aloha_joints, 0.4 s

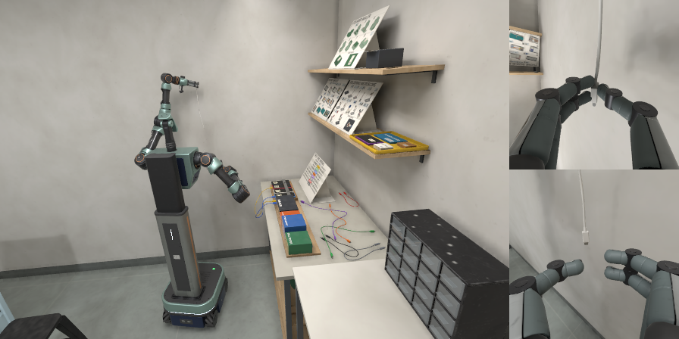R joints -19 42 134 88 -32 44, 447 -138 1043, 61 78 -13, 79 -62 0, 23, tips 0 -21 129, 12 20 131, -12 20 131. L joints 133 -16 41 32 -96 -84, 494 -74 1718, 71 -64 -30, 67 74 0, 3, tips 0 11 145, 12 -7 147, -12 -10 146. Torso joints 701. Base. Camera -1553 -856 1800, 92 17 -35, 15 -99 -8
[2.328, -0.281, 0.720, 0.559, -1.674, -1.465, 0.02, 0.000, 0.011, 0.145, 0.012, -0.007, 0.147, -0.012, -0.010, 0.146, -0.334, 0.739, 2.345, 1.536, -0.555, 0.774, 0.19, 0.000, -0.021, 0.129, 0.012, 0.020, 0.131, -0.012, 0.020, 0.131, 0.701, 0.000, 0.000, 0.000]

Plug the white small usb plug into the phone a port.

[2.328, -0.281, 0.720, 0.559, -1.674, -1.465, 0.00, 0.000, -0.001, 0.140, 0.012, 0.003, 0.143, -0.012, 0.001, 0.142, -0.334, 0.739, 2.345, 1.536, -0.555, 0.774, 0.19, 0.000, -0.020, 0.129, 0.012, 0.020, 0.131, -0.012, 0.019, 0.131, 0.701, 0.000, 0.000, 0.000]
